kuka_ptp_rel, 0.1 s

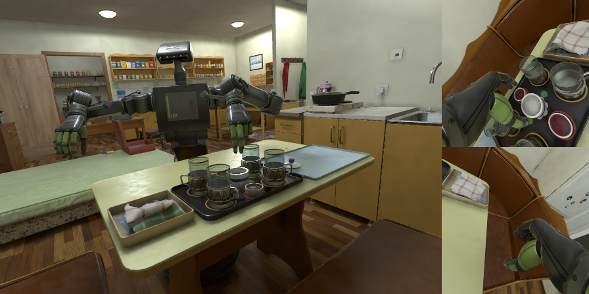R joints 70 69 -59 110 61 -67 37, 530 -324 154, 14 0 -99, 99 8 14, 60, tips 15 10 125, 21 84 125, 4 85 126, -12 84 122, -28 87 109. L joints 76 43 -62 95 53 -85 47, 586 218 148, 0 1 -100, -100 -4 0, 80, tips 15 1 124, 24 -94 125, 6 -94 125, -10 -40 66, -21 -40 59. Torso joints 287. Base. Camera 1335 141 328, -97 4 -23, 5 100 -7

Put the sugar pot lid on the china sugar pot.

R: GRIP(60.0)
L: PTP_REL {A1 -0.20, A2 1.03, A3 0.36, A4 0.69, A5 0.41, A6 0.02, A7 -0.34}
L: GRIP(75.5)
L: SET_thumb({thumb_x 0.0, thumb_y -2.9, thumb_z 1.1})
L: SET_index({index_x 0.0, index_y 2.5, index_z 0.5})
